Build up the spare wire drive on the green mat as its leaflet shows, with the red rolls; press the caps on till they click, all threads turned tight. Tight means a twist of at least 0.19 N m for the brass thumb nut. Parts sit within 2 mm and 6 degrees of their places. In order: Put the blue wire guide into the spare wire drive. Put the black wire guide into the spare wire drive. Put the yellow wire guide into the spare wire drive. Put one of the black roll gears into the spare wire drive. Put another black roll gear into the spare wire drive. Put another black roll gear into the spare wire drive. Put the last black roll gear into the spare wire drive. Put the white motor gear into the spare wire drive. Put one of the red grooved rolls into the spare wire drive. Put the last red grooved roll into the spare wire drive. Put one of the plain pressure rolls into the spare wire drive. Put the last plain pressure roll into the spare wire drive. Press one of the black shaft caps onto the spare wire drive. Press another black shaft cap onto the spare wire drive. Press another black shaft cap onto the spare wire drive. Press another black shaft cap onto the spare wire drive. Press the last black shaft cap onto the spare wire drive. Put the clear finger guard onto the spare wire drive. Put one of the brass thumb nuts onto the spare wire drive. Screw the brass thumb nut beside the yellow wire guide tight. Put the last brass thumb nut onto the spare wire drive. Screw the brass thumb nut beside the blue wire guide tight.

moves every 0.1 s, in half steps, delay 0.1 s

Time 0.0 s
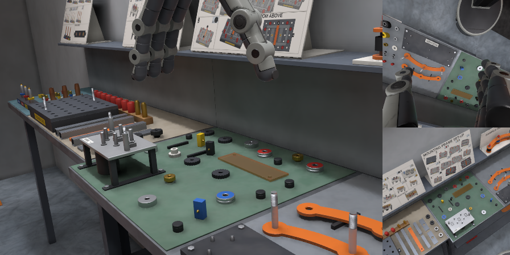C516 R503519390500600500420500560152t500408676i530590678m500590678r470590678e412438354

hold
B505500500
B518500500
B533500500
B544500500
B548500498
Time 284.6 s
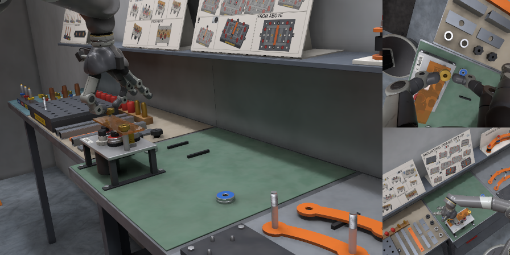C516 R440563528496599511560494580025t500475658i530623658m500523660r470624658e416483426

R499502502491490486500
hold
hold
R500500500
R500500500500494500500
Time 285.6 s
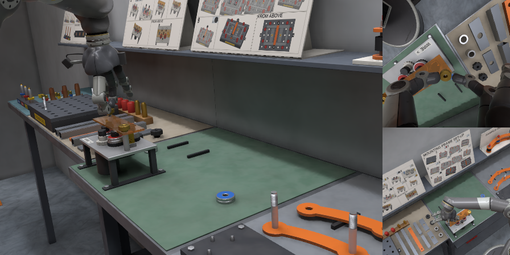C516 R440563528500600506499494600024t500475658i530623658m500523660r470624658e418484428

R499500502500406500500e530516500
R500502500500406500500
R498500499500404500500e539522501
R497500500500404500500
R500502500500406500500t500500501
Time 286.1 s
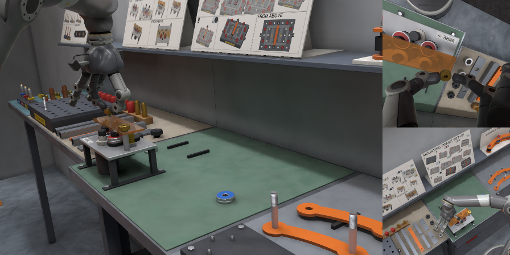C516 R440563528496600504420494559024t500476657i530623658m500523660r470624658e427488427

R498502499498406499500
R498500499498406499500e523520512
R500500500500406500500e531526512
R500502500499402502500e548540512
R500502500498402499500e564556514
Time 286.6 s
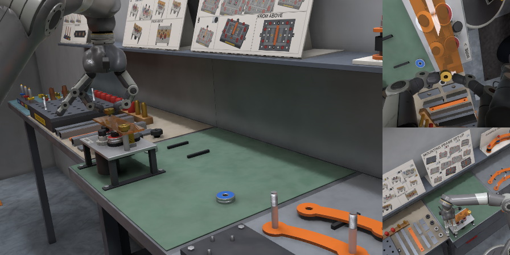C516 R440563527494600499404494473024t500475658i530623658m500523660r470624658e434494429

R500500500500432500500e548546512
R499500502500474500500
R497500500498496499500
hold
Ri500502499m500498500r500501499
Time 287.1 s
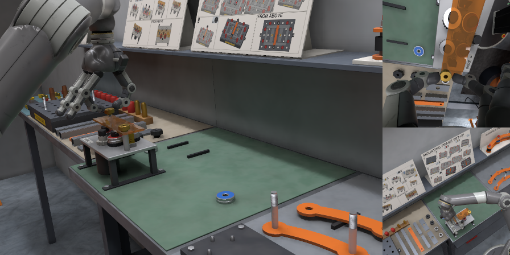C516 R440563527495600497423494437024t500475658i530623658m500523660r470624658e443502431

R500500500500502500500m500495500
R500500500500504500500m500495500
R500500500500506500500t500501499m500499499
R500500500500510500500t500504498i500499500m500495497r500498502
R500502500500538500500i500499501r500497503e485480494
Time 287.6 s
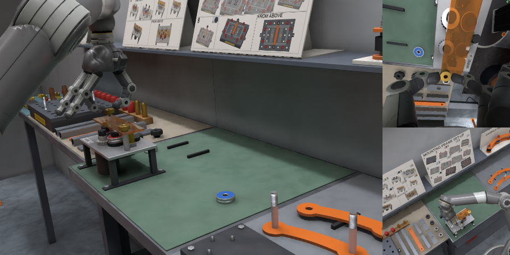C516 R440563527495600497420494440022t500475658i530623659m500521661r470624657e443502431

R497502500500574500500i500499501e453454490
R497500500500596500500e427440492
R499500502500604500500i500499500r500498501e412440495
R499500502501604498500i500499500e426452496
R500500503503600500500
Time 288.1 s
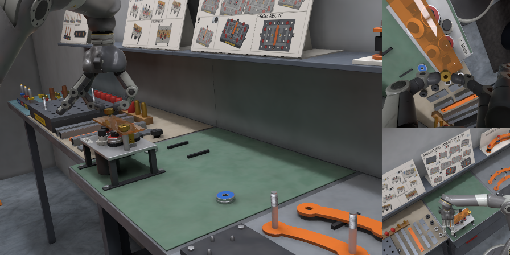C516 R440563528494600500401494514020t500476657i530620661m500520659r470620661e429491430

R502502501502596501500i500498502r500497502
R502502501500596500500
R502502501500596500500
R502502501500596500500
R502502501500596500500
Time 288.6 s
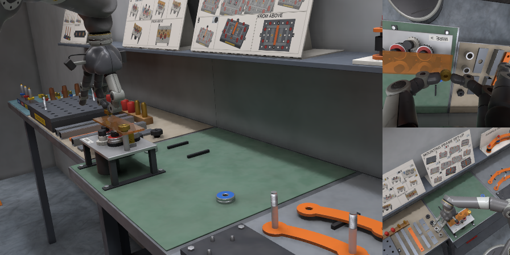C516 R440563528497600505452494588020t500476657i530618663m500519659r470617663e419485429

R502502501501596498500
R502502501501596498500
R502502501500596500500
R502502501500594500500
R502502501500570500500
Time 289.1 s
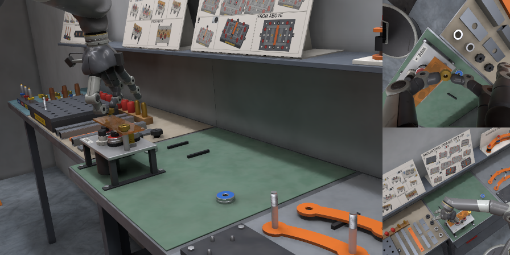C516 R440563528503600505542494591019t500476657i530617663m500519659r470617663e411482430

R502502501500530500500
hold
hold
R502502501500540500500e502502501
R503502500500580500500
